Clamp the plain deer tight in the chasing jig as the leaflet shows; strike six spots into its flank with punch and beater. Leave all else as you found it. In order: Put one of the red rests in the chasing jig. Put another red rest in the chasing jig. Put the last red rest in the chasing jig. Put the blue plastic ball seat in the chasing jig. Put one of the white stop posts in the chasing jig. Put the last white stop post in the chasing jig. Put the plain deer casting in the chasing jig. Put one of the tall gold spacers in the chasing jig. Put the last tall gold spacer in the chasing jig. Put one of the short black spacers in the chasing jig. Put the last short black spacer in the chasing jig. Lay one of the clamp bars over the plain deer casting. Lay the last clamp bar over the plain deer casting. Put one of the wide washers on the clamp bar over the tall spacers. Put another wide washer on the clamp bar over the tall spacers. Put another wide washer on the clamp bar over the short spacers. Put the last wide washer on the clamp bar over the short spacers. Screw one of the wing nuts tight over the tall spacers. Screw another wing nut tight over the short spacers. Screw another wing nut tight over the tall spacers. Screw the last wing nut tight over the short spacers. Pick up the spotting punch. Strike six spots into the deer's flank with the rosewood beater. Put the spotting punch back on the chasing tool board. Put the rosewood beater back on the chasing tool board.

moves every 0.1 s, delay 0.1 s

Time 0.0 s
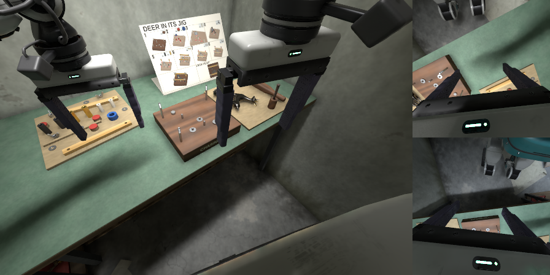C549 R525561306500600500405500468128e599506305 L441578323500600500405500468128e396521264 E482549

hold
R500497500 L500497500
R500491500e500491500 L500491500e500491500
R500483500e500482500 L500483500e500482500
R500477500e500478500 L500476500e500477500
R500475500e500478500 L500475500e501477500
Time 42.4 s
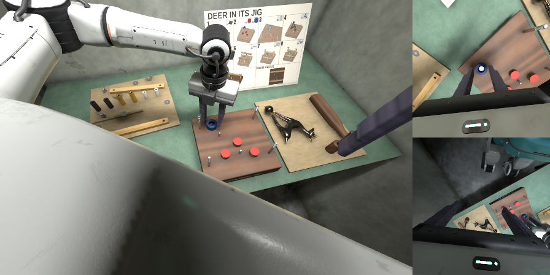C559 R570558271500600500409500542128e623503220 L505613335500600500594500465046e431534330 E525559

L478470517
L466485528
L457499535e467497490
L453508538
L453512538
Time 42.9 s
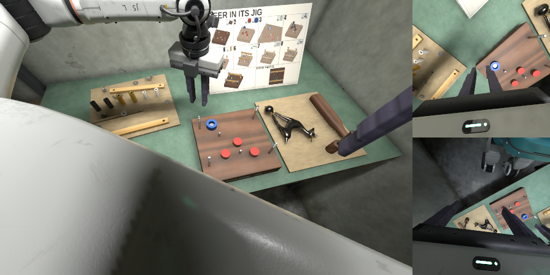C559 R570558271500600500409500542128e623503220 L489602348500600500594500465030e415530326 E525559

L453514539
L453515539
L453514538
L453514538
L456513537e493501496
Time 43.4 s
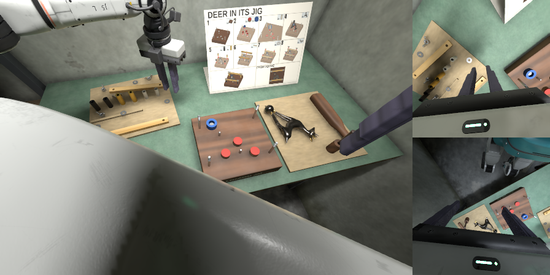C559 R570557271500600500409500542128e623502220 L463610369500600499594499465030e405534321 E525559

L460513533
L470515525
L484519513
L495516505
hold
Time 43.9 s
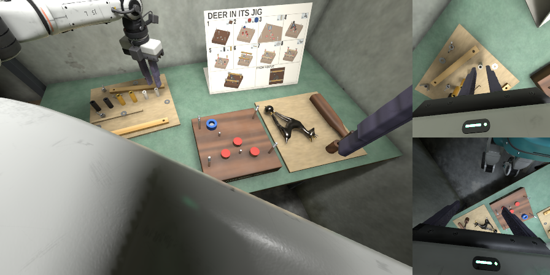C559 R570558271500600500409500542128e623503220 L447619382500600499594499465030e406537321 E525559

hold
L501500500
hold
L500504500
L500510499
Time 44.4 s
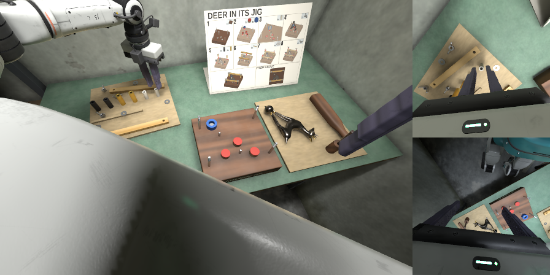C559 R570558271500600500409500542128e623503220 L447620382500600500594500465030e406537321 E525559

L500515499
L501516500
L501512500
L500505500
hold
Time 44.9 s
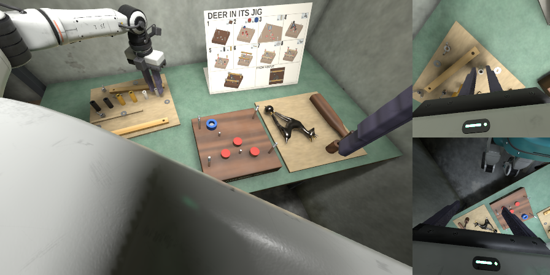C559 R570558271500600500409500542128e623503220 L448627382500600500594500465030e407540322 E525559

hold
L500500500500500500470
hold
hold
hold
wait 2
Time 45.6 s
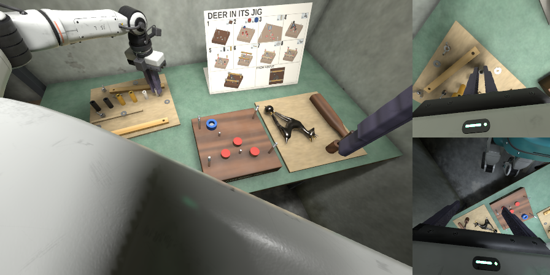C559 R570558271500600500409500542128e623503220 L448627382500600500594500465015e407540322 E525559

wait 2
L500489499
L503478497
L515474486
L528476475
L536477468
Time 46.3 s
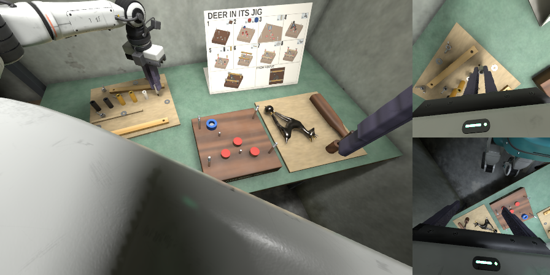C559 R570558271500600500409500542128e623503220 L452618378500600500594500465015e405536321 E525559

L539477463
L541477461499501500500
L541478462e510490505
L541478462e516487508
L542478462e518490509
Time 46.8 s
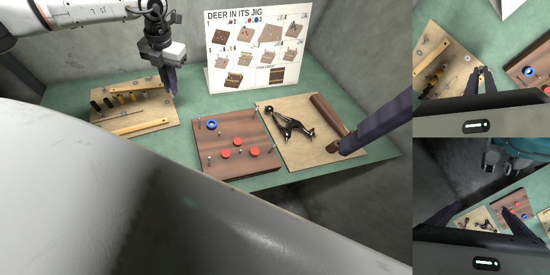C559 R570558271500600500409500542128e623503220 L474606358500600501593501464015e409531323 E525559

L542479461e522493510
L542482461e528492511
L543488460e532493511
L544494460e535493510
L544503460500501499500e539497509
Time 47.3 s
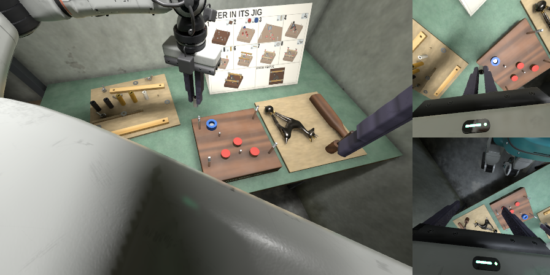C559 R570558271500600500409500542128e623503220 L497596336499600500593501464015e425527329 E525559

L543510460e543503508
L542516460499501500500
L542519462
L539520465
L533518470
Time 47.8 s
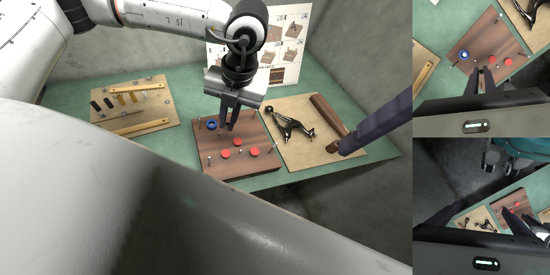C559 R570558271500600500409500542128e623503220 L520604315499600500593501463015e450530331 E525559

L521518481
L509518491
L502512498
hold
L500500500
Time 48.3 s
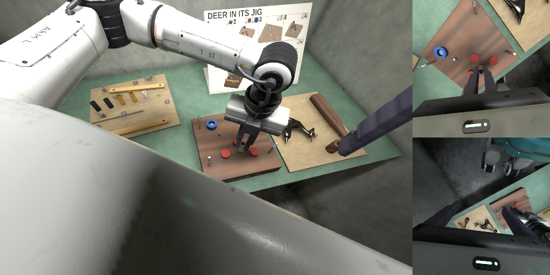C559 R570558271500600500409500542128e623503220 L528612308500600500593500463015e457534330 E525559

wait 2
L500500500
L501502500
L501504500
L500507500
L500508500
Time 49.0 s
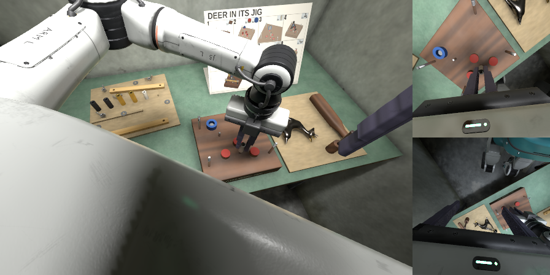C559 R570558271500600500409500542128e623503220 L528613308500600500593500463015e458535330 E525559

L500509500
L500510500
L500510500
L500506500
hold
